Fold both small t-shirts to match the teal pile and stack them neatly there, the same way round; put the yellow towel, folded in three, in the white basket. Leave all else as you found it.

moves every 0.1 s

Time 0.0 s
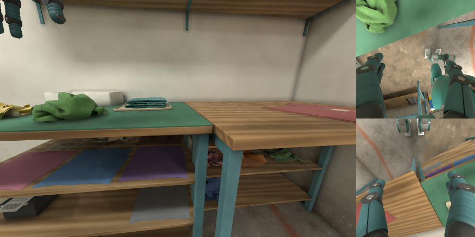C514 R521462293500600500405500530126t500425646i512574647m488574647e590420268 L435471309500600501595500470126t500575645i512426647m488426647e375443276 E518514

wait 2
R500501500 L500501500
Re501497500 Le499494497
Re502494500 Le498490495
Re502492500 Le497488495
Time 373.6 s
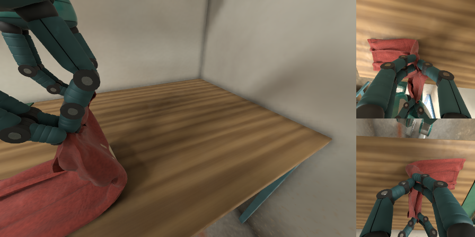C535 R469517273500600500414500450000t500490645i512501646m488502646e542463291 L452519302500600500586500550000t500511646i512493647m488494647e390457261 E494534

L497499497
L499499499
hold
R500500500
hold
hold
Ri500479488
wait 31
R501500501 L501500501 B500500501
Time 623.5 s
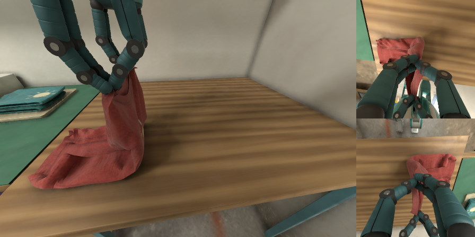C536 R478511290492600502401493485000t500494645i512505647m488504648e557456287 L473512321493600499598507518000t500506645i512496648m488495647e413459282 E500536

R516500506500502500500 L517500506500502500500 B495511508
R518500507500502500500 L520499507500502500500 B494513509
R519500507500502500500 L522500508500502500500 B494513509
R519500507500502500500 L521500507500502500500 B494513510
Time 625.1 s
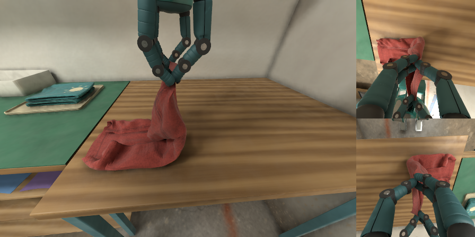C536 R499511297492600503401493492000t500494645i512505647m488504648e577457286 L496512328492600499599508512000t500506645i512496648m488495647e438459287 E500536

R516500502 L517500503500501499500 B498514504
R517500502500501500500 L518500502 B498514504
R518501502 L518501502500501500500 B498515504
R518500503500501500500 L519500502 B498515504
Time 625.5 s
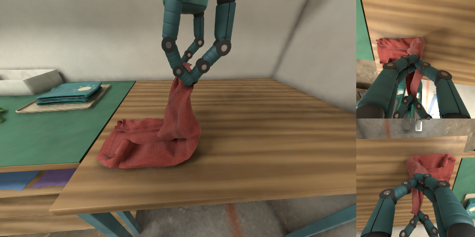C536 R506511297492600503401493493000t500494645i512505647m488504648e585456283 L504512329493600499599507510000t500506645i512496648m488495647e446459287 E500536

R516500502 L518499502501501500500 B497514504
R515500502499501499500 L517499502 B497513504
R514500501 L515500501500501500500 B498512504
R512499501500501500500 L512500501 B499510503
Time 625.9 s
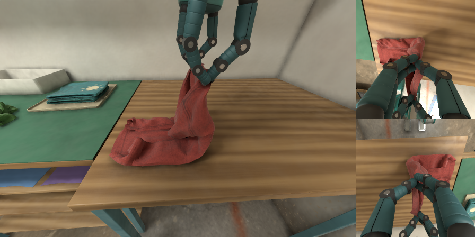C536 R513511298493600503400493494000t500494645i512505647m488504648e590457282 L511512330493600500599507509000t500506645i512496648m488495647e454458287 E500536

R509500501 L509500502 B499507502
R507500501 L507500501 B499505501
hold
L501500500
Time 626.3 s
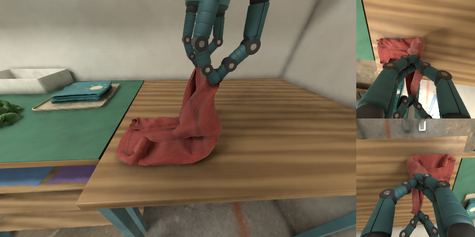C536 R516511299493600503400493495000t500494645i512505647m488504648e593457280 L514512330493600500599507509000t500506645i512496648m488495647e458458286 E500536

hold
hold
hold
hold
E503500
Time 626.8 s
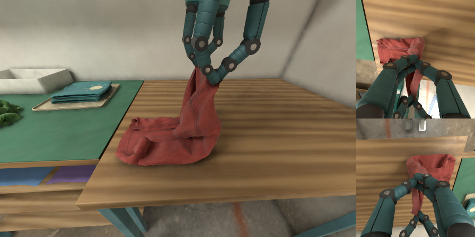C536 R516511298493600503400493495000t500494645i512505647m488504648e593457280 L514512330493600500599507509000t500506645i512496648m488495647e458458286 E500536

E514500
E524500
E524500
hold
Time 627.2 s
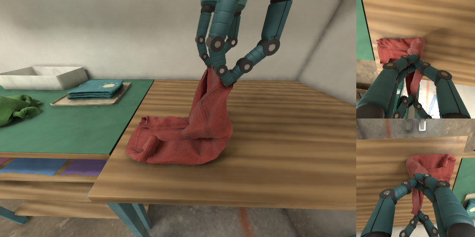C536 R522511297493600503400493503000t500494645i512505647m488504648e597457272 L522512329493600500600507501000t500506645i512496648m488495647e463458289 E505536

hold
hold
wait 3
L499500500
R496500501 L496500500
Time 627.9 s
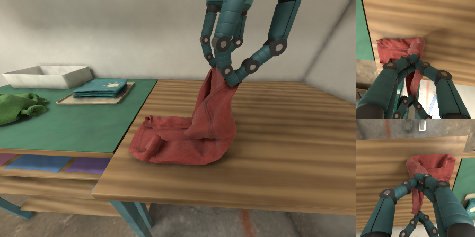C536 R523511297493600504400493505000t500494645i512505647m488504648e598457271 L524512328493600500600507499000t500506645i512496648m488495647e464458290 E506536

R491500501 L491500501
R486501502 L486500502
R482501502500500499500 L481501502500500499500
R477501503 L477501502
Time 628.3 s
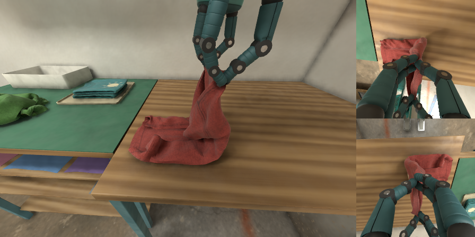C536 R518512297494600503400494505000t500494645i512505647m488504648e592457274 L518512329493600501600507499000t500506645i512496648m488495647e457458291 E506536

R475501503500500499500 L475502502500500499500
R474502503 L474503502499500499500
R475503502501500499500 L475503501499500499500
R476504502 L476503501
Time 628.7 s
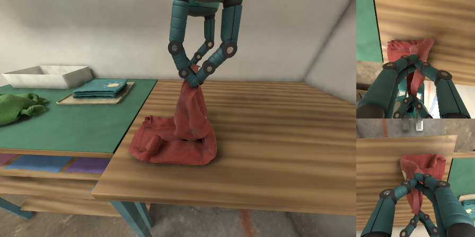C536 R507512298495600503400495505000t500494645i512505647m488504648e582457278 L508513330495600500600505499000t500506645i512496648m488495647e445459293 E506536

R477504501500500499500 L477503501500500499500
R478505501 L478505501
R479506501 L479506501
R480509501 L480508501
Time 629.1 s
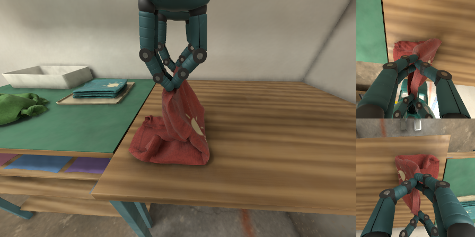C536 R497515299496600503400496505000t500494645i512505647m488504648e572459280 L498515330496600500600504499000t500506645i512496648m488495647e435461293 E506536

R481512500 L480511501
R482516499 L481515500
R482519499e482506502 L482518499
R483520499e483507502 L483520499
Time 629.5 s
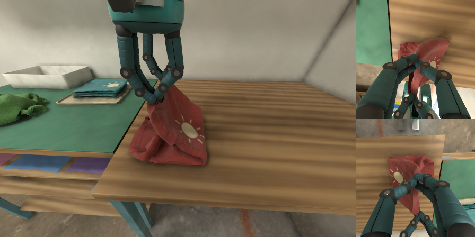C536 R489521299496600503400496505000t500494645i512505647m488504648e564462282 L490521330496600500600504499000t500506645i512496648m488495647e427464292 E506536

R483520499 L484520500
R484521499 L484521500500500499500
R485520500501500500500 L485519499
R486520499 L485519499
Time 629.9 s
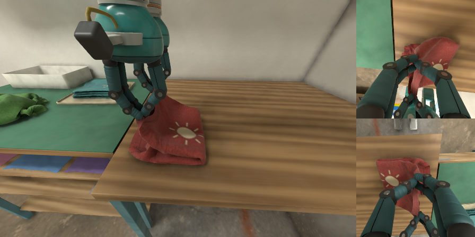C536 R482530299497600504400496505000t500494645i512505647m488504648e557466282 L483530330497600500600503499000t500506645i512496648m488495647e421468291 E506536

R486519499 L486520499
R488518500 L488519500
R490516500 L490516500
R493512499 L493512500
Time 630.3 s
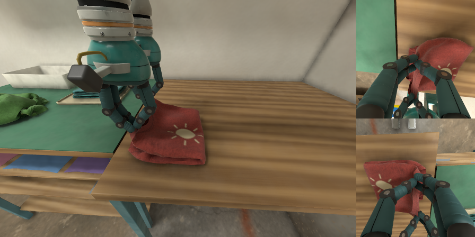C536 R477538298497600504400496505000t500494645i512505647m488504648e552471281 L478538330497600500600503499000t500506645i512496648m488495647e417472290 E506536

R495508499 L495508500
R498504500 L497504500
hold
hold
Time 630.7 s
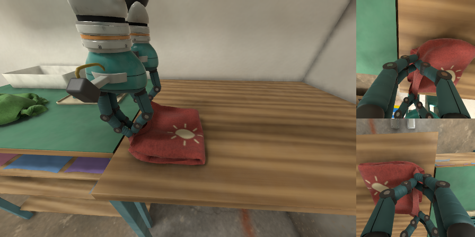C536 R476540298496600504400496505000t500494645i512505647m488504648e550472281 L477540330497600500600503499000t500506645i512496648m488495647e416473289 E506536

R500500500
hold
R499501500 L500501499
R497503500499500499500 L498503499
R496506500 L496506499500500499500
R494508499498500499500 L494508499
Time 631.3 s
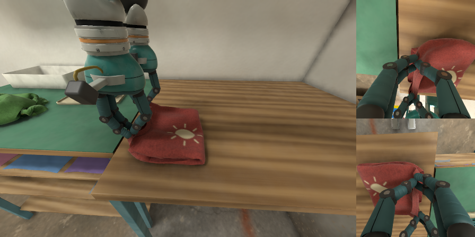C536 R475541298497600503400497505000t500494645i512505647m488504648e549473281 L476541330497600500600503499000t500506645i512496648m488495647e415474289 E506536

R493510500498500498500 L494510499500500498500
R493512500498500498500 L493513499500500498500
R493514499 L493514498
R494515499 L494514498
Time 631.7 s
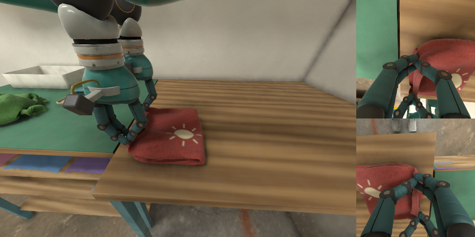C536 R472546298500600500400500505000t500494645i512505647m488504648e544476280 L473546329499600500600501499000t500506645i512496648m488495647e412476288 E506536

R495513500500500500500 L496513498
R496511500 L497512498
R497509500 L498509499
R498507499 L498507499
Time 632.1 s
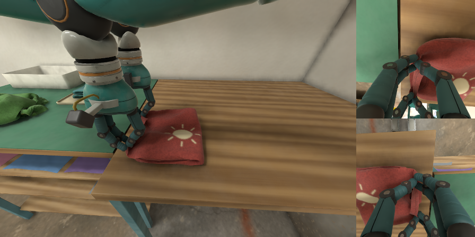C536 R470551298500600500400500505000t500494645i512505647m488504648e541479279 L472551328499600500600501499000t500506645i512496648m488495647e411479287 E506536

R499504500 L499504499
hold
hold
R500500500
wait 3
R499500500i500490495m500487494 L499500500t500475484i500522487m500522488
